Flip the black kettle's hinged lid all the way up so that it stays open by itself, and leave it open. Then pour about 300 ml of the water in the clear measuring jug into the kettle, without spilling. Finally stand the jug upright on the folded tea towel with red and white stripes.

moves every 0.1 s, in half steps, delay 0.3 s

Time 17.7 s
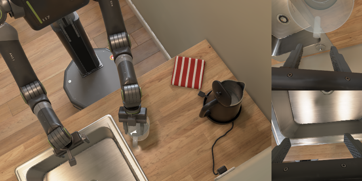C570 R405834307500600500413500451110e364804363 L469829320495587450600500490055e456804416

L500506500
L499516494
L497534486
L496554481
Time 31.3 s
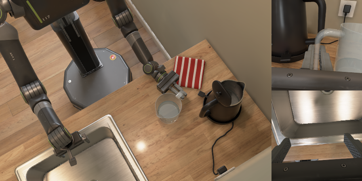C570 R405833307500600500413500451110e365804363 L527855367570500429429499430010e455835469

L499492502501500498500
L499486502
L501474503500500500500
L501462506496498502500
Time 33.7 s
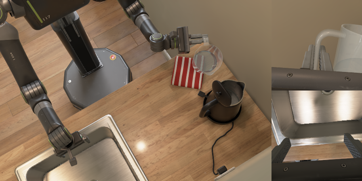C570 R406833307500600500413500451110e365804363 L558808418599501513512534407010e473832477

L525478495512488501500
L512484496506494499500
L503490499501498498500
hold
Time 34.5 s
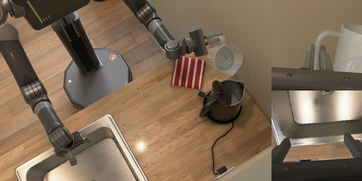C570 R406833307500600500413500451110e364804363 L567804416597500526523547415010e483825466

L501468474512500503500
L504456462523500506500
L507452454530500506500
L508458457532500507500
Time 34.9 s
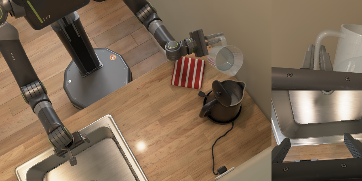C570 R406833307500600500413500451110e364804363 L568800412597500526522554419010e485823463

L505468465530502509500
L502474472527502506500
L502478479523502506500
L500482486517500504500
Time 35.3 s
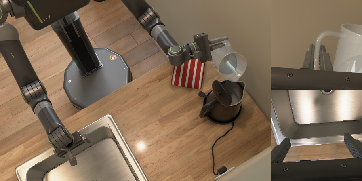C570 R406834307500600500413500451110e364804363 L570793404597500526518573434010e487817453

L501482488513500502500
L500484490511500502500
L498484492509500501500
L498484492509500501500
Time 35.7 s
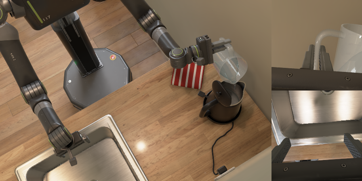C570 R406833307500600500413500451110e364804363 L571790399597500526514583447010e488814448

L498486492509500501500
L499486494506500502500
L497488498504500501500
L497490498503500499500
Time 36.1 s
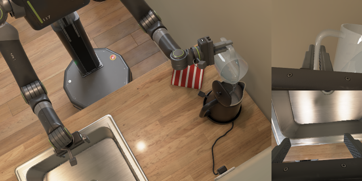C570 R406833307500600500413500451110e364804363 L572788397596500526513587453010e489812446

L497492498503500499500
L497492498503500499500
L497492498503500499500
L497490498504500501500
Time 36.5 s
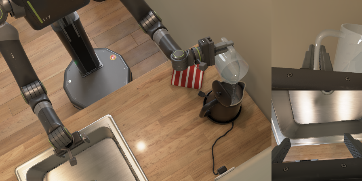C570 R406833307500600500413500451110e364804363 L572786396596500526512589455010e489811444

L498490499
L498490499503500499500
L497490498503500499500
L497492498504500501500
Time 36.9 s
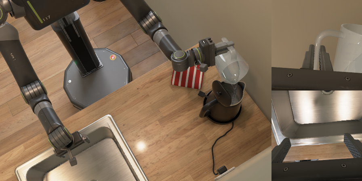C570 R406833307500600500413500451110e364804363 L572786395596500526511590458010e489811443

L497492498
L497492498503500499500
L497492498504502501500
L497492498504502501500
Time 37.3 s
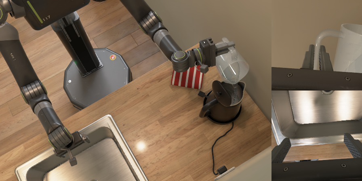C570 R406833307500600500413500451110e364804363 L573785394596500526511591461009e490810442

L499490497504500501500
L498490496504500501500
L498490496504500501500
L498492496504500501500
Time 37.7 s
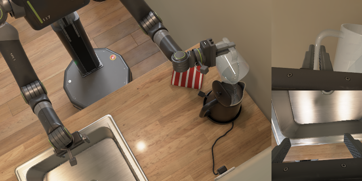C570 R406833307500600500413500451110e364804363 L573784393597500526510593465009e490809442

L498492496504500501500
L498492496504500501500
L498490496504500501500
L498490496506500502500
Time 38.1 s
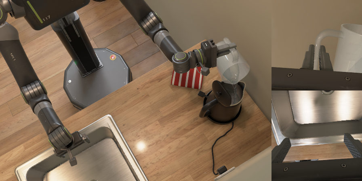C570 R406833307500600500413500451110e364804363 L573783392597500526509594468009e490808440

L499490494506500502500
L497492493506500502500
L496492495504500501500
L497492498504500501500
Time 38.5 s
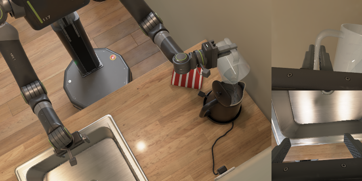C570 R406833307500600500413500451110e364804363 L574782390597500526507596472009e490806439

L498492499
L498494499503500499500
L498494499503500499500
L497494498502500501500
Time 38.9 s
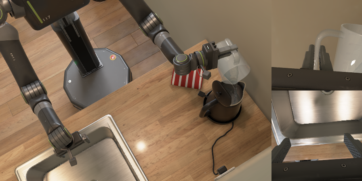C570 R406833307500600500413500451110e364804363 L574781389597500526507597475009e490805437

L497494498502500501500
L497496501503500499500
hold
L494500508496500499500
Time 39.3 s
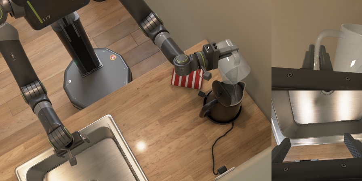C570 R406833307500600500413500451110e364804363 L574780388597500526506597477009e491804436

L493504517489500498500
L491512528482500495500
L488520535474500492500
L486528541468500490500
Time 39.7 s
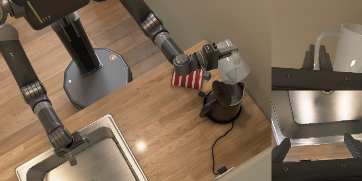C570 R406833307500600500413500451110e364804363 L574781389597500526507596474009e490806438

L487532544466500489500
L486530541465500491500
L487526537465498491500
L488524535464498490500
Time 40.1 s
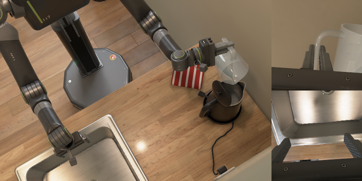C570 R406833307500600500413500451110e364804363 L571789398597500525513585449009e489813446

L487526537465498488500
L486528541466500489500
L484530548465500491500
L485534550465498491500
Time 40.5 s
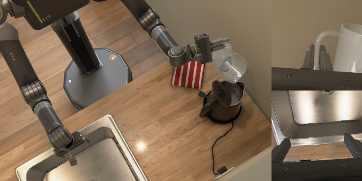C570 R406833307500600500413500451110e364804363 L569795406597500526520567428009e487818454

L484538548470498491500
L490524529483500496500
L496504509494500498500
L497496501
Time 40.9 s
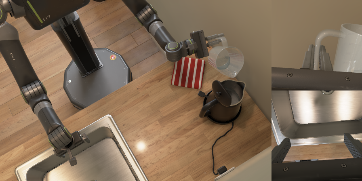C570 R406833307500600500413500451110e364804363 L567804416597500526523547415009e484824465

hold
hold
hold
L495496504
